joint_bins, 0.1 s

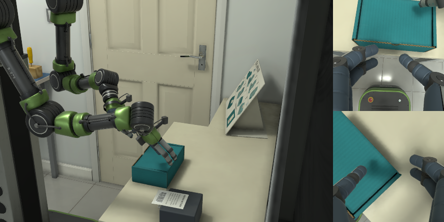R joints -2 20 85 46 -109 44, 619 -78 900, 40 34 -85, 76 -64 10, 68, tips 0 -44 146, 12 41 147, -12 42 147. L joints -27 -17 126 25 -63 100, 452 26 921, 62 -2 -79, -2 -100 0, 32, tips 0 26 145, 12 -24 147, -12 -24 146. Torso joints 645. Base. Camera 968 -1191 1563, -27 88 -39, 95 30 1

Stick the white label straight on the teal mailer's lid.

132 123 136 117 127 114 96 128 131 128 128 126 128 128 125 128 128 128 128 128 128 128 67 128 128 128 128 128 128 128 128 128 128 128 128 128
